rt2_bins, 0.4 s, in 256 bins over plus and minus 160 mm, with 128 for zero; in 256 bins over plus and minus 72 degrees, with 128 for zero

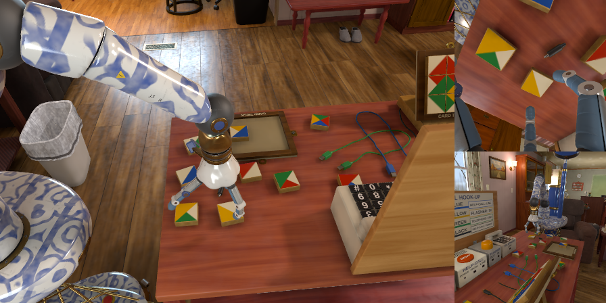R 510 179 840, 0 0 -100, 95 32 0, 126, tips 0 -112 126, 44 25 147, -44 26 147. Base. Camera 598 -259 1426, -11 71 -69, 99 11 -4

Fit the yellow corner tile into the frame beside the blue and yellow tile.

0 128 125 126 129 128 129 29 128 128 128 128 128 128 128 128 128 128 128 128
